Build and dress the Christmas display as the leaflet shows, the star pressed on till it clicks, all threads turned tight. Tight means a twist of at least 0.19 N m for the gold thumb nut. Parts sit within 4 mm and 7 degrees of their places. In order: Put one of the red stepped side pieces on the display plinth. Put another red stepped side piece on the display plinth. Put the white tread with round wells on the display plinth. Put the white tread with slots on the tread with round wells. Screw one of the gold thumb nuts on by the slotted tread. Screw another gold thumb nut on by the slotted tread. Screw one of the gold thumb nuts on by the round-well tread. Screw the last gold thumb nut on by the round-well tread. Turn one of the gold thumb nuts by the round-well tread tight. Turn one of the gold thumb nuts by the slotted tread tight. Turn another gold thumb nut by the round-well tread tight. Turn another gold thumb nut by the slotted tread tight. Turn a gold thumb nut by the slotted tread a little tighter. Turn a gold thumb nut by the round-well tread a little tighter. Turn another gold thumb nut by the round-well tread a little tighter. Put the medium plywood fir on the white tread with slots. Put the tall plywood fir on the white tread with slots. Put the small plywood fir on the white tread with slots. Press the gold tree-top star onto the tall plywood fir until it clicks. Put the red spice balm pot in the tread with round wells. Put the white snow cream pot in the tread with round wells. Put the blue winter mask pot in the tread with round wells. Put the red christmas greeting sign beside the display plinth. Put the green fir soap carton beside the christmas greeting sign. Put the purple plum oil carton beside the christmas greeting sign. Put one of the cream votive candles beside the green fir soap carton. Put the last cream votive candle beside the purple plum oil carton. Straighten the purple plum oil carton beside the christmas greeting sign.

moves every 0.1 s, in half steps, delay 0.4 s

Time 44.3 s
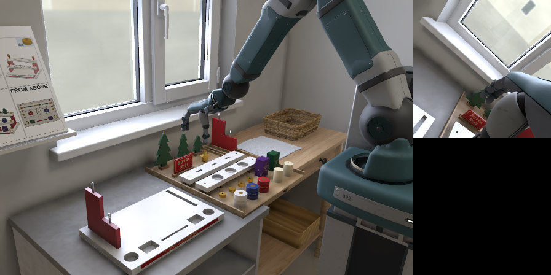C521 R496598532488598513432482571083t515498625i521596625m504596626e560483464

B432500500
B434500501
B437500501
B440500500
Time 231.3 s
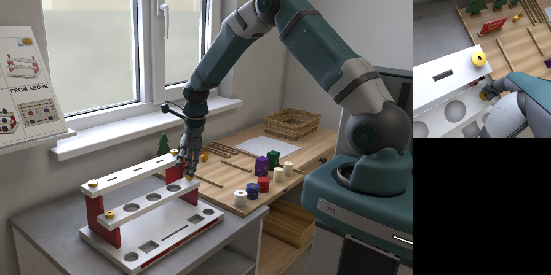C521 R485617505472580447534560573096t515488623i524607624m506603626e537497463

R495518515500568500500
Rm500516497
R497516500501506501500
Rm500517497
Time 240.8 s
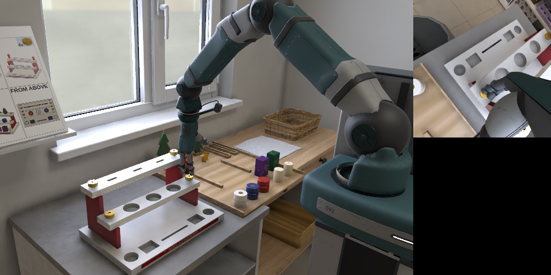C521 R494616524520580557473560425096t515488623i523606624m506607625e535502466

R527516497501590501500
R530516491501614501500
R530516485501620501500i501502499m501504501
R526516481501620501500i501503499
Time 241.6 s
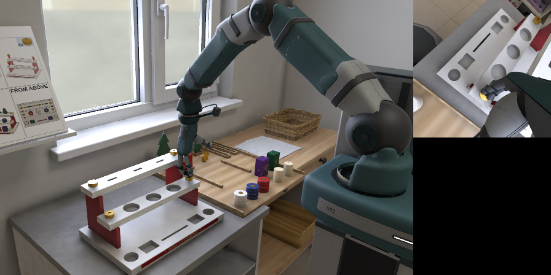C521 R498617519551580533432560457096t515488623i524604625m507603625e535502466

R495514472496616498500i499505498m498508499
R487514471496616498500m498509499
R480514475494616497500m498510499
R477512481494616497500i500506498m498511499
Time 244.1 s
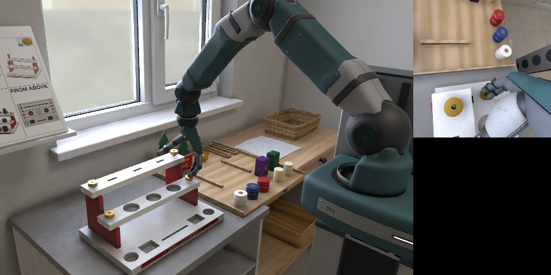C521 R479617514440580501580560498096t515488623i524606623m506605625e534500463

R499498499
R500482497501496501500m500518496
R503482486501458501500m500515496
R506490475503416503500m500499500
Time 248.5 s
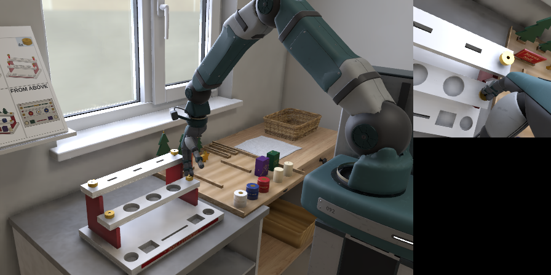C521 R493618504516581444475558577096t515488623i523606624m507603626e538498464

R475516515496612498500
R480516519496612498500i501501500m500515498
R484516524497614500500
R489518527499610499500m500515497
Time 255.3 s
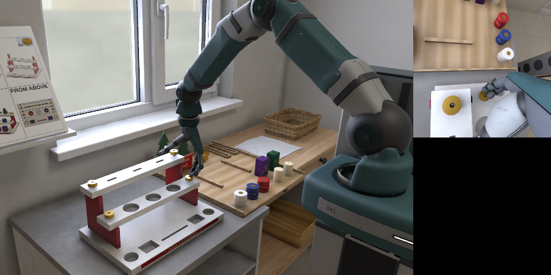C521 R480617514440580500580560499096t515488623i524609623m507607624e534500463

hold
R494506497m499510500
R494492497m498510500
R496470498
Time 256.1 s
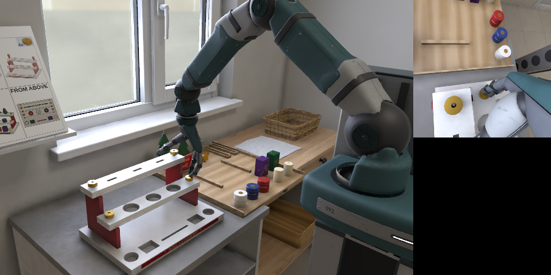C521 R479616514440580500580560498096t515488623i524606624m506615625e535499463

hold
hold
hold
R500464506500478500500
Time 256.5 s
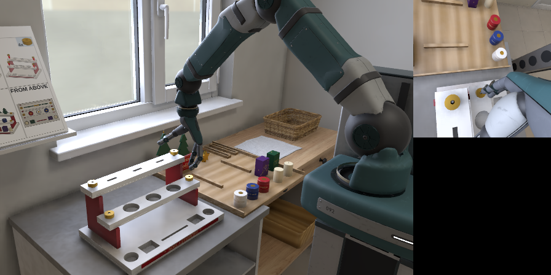C521 R479609514440580502580560498096t515488623i524606624m506609625e537495460

R498430513500450500500
R499440520500424500500
R496468525500406500500
R491486528500398500500
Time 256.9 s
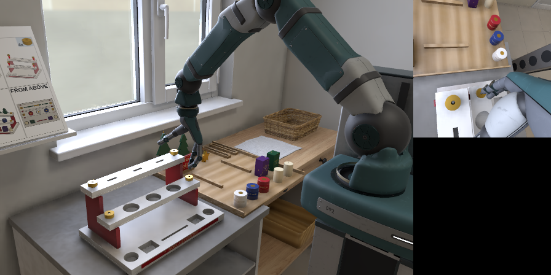C521 R479609514440580500580560500096t515488623i524606624m506607626e537495460

R489490527500396500500
R491492522500394500500
R491492520500394500500
R490494518500396500500
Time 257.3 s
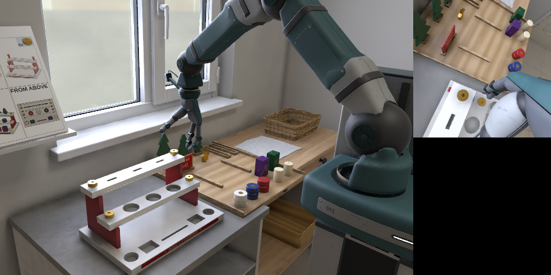C521 R479597517450580466566560546096t515488623i524606624m506607626e540494461

R490496518501396501500
R490496515501396501500
R490496512500394500500
R490496510500394500500
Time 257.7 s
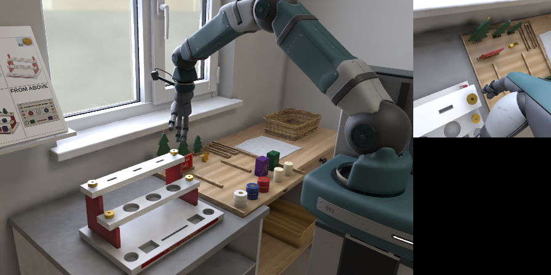C521 R478595522496580440505560580096t515488623i524606624m506607626e536503468

R491498508500396500500
R494496508500396500500
R496496507500394500500
R497496506500396500500
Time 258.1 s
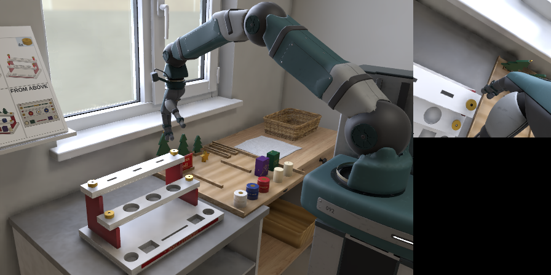C521 R478594525536580452452560564096t515488623i524606624m506607626e533509470

R500498506500396500500
R501496507500396500500
R503496509500396500500
R505496509500394500500
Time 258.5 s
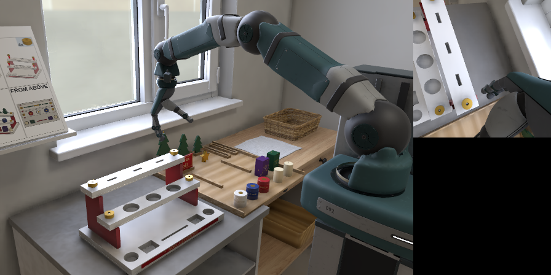C521 R477594529560580498420560503096t515488623i524606624m506607626e529514470

R505498509500394500500
R507500510500396500500
R507506513500400500500
R505522511500422500500
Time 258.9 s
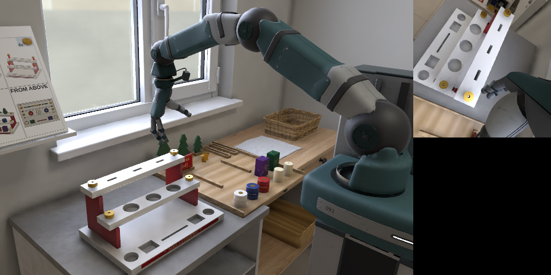C521 R477593532547580537437560451096t515488623i524606624m506607626e529512469

R503534509500450500500
R501526504500476500500
R501510501500492500500
hold
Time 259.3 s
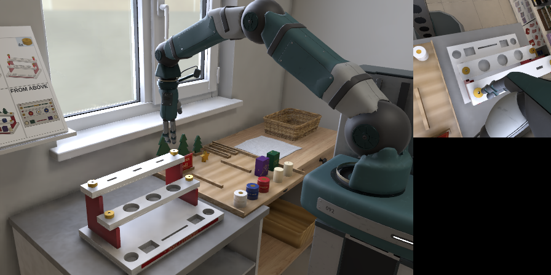C521 R477595535506580560492560421096t515488623i524606624m506607626e531507467

hold
R500514500
R503526500500510500500
R514520498500550500500
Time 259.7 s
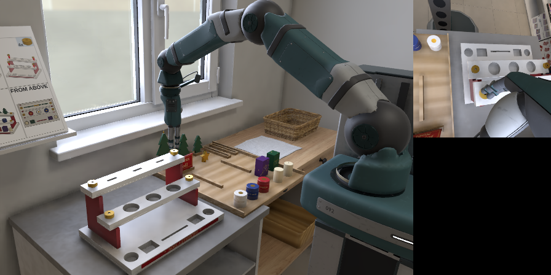C521 R477598536499580560501560420096t515488623i524606624m506607626e531508467

R527516497500594500500
R531516493500614500500
R529516487500618500500i500502499m501505499
R526516481500618500500
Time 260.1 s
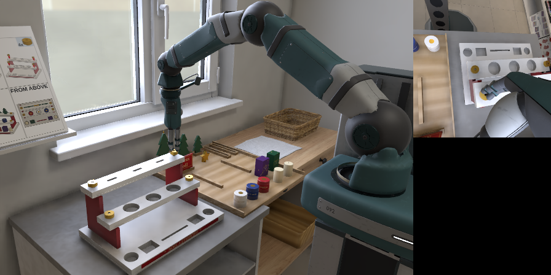C521 R478600535504580560495560420096t515488623i524605625m506603626e531508468

R521514475500618500500m501506499
R515514472500618500500i500503499m501506500
R510514469499618501500
R502514468497618500500i499504498m500507500
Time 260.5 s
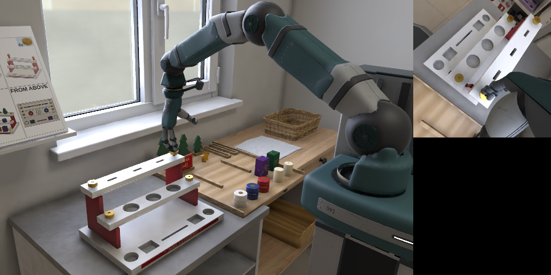C521 R485600531547580537437560450096t515488623i524604625m506604625e532508469

R494514470496616498500
R487514471496616498500m499507500
R481514474496616498500i500503499m499508500
R478512479494614497500i500502499m499509500
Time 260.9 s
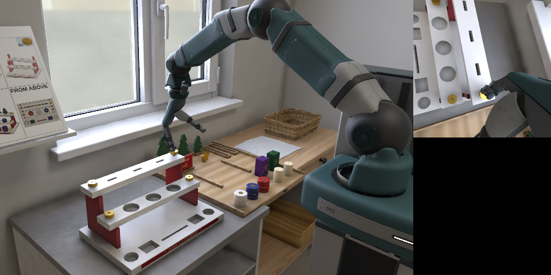C521 R487601522556581483423558526096t515488623i525605625m507604625e534504467

R475512485494614497500m499510500
R472514491494614497500m498510500
R472514496494612497500m498511500
R470514503494612497500i501504499m498512499
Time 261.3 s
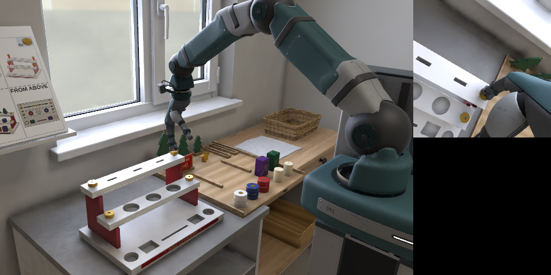C521 R481601516522582446468558575096t515488623i523605625m507604625e535501466

R471516508496614498500
R475516515496614498500m498513498
R480516519496614498500
R484516524496614498500m498514498
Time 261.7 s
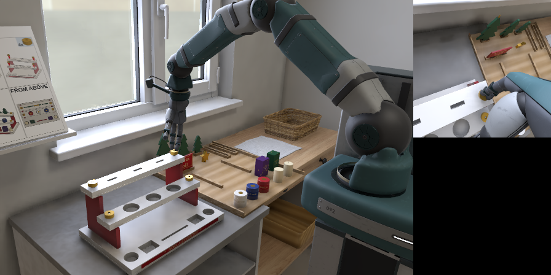C521 R473600516479580445526559576096t515488623i523602626m507604626e535501465

R489516524497606500500
R494516514500568500500m498514497
Rm498515497
hold
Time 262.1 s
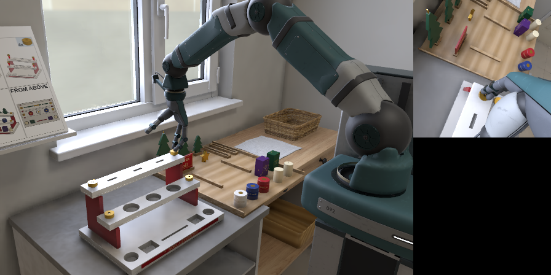C521 R468600522444580478574560530096t515488623i524605625m506604626e533502464

Rm498515497
Rm498516497
hold
hold
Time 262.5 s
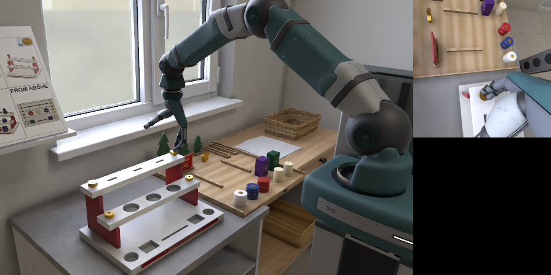C521 R467600526440580501580560499096t515488623i524605625m506605626e532504465

Rm498517496
hold
R497514497
R497498497m498517496
R499480496500496500500
R502480484501458501500
R504490475501414501500m501498501
R511500471500394500500m502488503
R516502474500390500500m502486503
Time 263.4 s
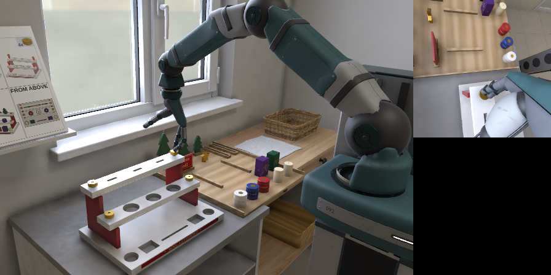C521 R466599526440580500580560499096t515488623i524605625m505613624e532504465

R522502477501388501500
R526502481500388500500
R530500488500390500500
R531502495500390500500
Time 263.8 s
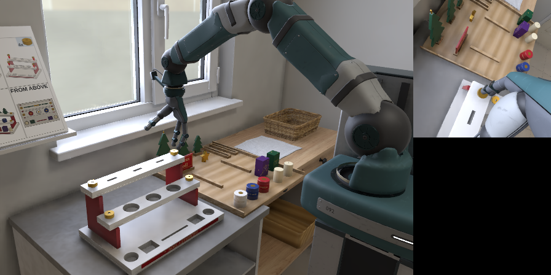C521 R468597519451580465565560547096t515488623i524605625m506613624e534501463

R533502500500388500500
R531502507500388500500
R529502514500388500500
R526502519500388500500
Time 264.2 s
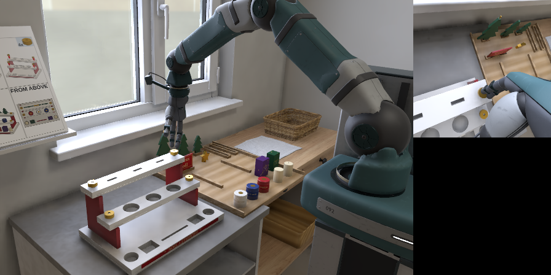C521 R476598515493580440508560580096t515488623i524605625m507607625e535500464

R522502526500388500500
R515502530500388500500
R507502531500386500500
R500502533500384500500
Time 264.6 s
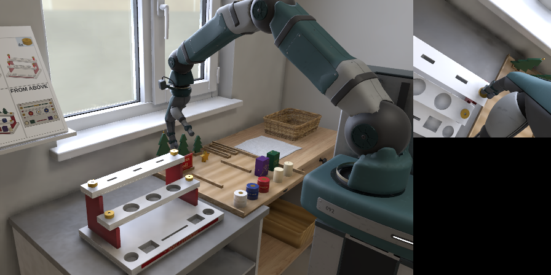C521 R484598517541580456446560559096t515488623i524605625m507607625e536501466

R495502532500384500500
R488502531500384500500
R481500526500384500500
R474500522500382500500
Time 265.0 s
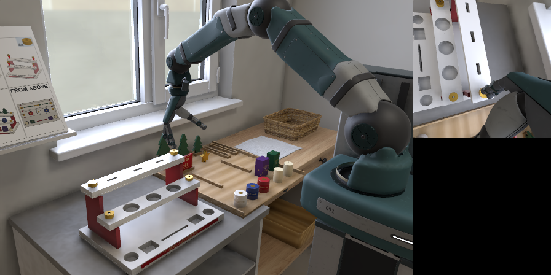C521 R488598527559580509421560488096t515488623i524605625m507607625e534505468

R471502516500382500500
R470502509500388500500
R479512504500428500500
R493522501500478500500
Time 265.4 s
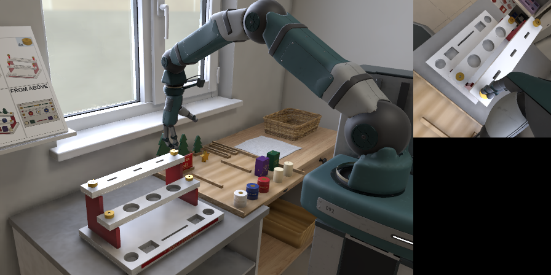C521 R483599534531580552459560432096t515488623i524605625m507607625e532508468

R513518499500540500500
R527514497500592500500
R531514493500616500500
R530514485501620501500i500503499m500504501
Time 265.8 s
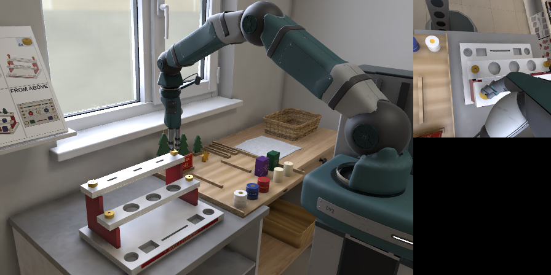C521 R477600536500580560500560420096t515488623i524605625m507605625e531508468

R526514478501620501500
R521514475500618500500i500503499m500505501
R515514472497618500500i500504499
R510514469497620500500m499506500
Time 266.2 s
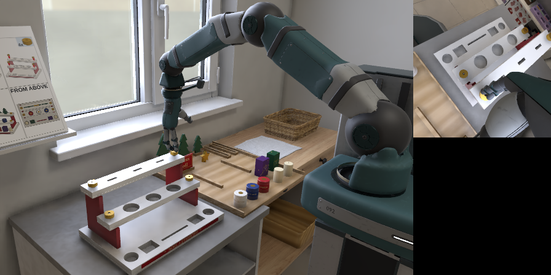C521 R483601533537580548451560437096t515488623i524604625m507604625e531509469

R504514469497618500500m499507500
R495514469496618498500
R490514471496618498500i500503499m499508499
R484514474496616498500m498509499
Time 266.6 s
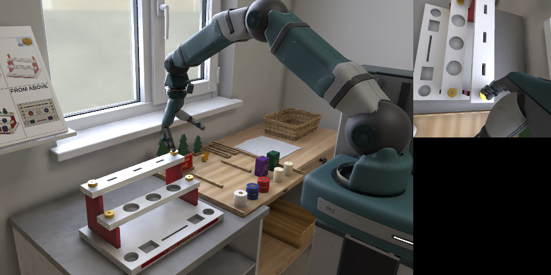C521 R487601525559580503420559498096t515488623i524605625m507603626e533506468

R478512479494614497500i500501500
R475512485494614497500m498510499
R472514491494616497500i500499500
R470514498494616497500m498510499
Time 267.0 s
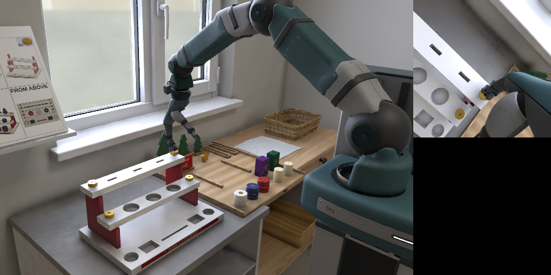C521 R484601518539582457445558560096t515488623i524606624m507604626e535502467

R473514503494614497500
R473514509496614498500m498511499
R475514515496614498500
R480514519496614498500m498512499
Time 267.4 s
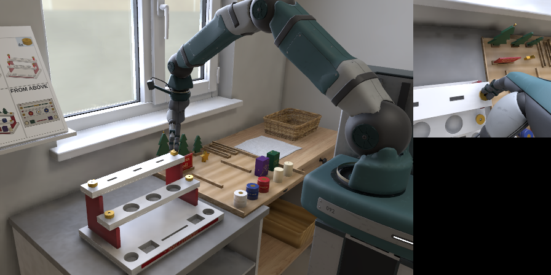C521 R474601515486581443516559579096t515488623i524606624m507604625e535501465

R485516522497616500500
R491516525497612500500
R495516515499574499500m498512498
Rm498513498
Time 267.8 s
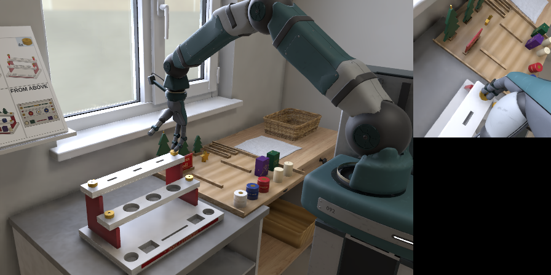C521 R468600521447580471569560540096t515488623i524606624m506605625e533502464

hold
hold
Rm498514497
R497516497501504501500
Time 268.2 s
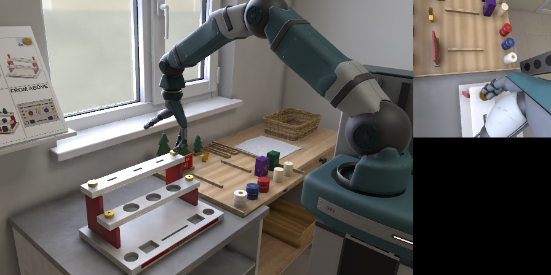C521 R467600526440580500580560499096t515488623i524606624m507605626e532504465

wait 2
Rm497514497
R497510497
R497492497m497515497
R499478493501488501500
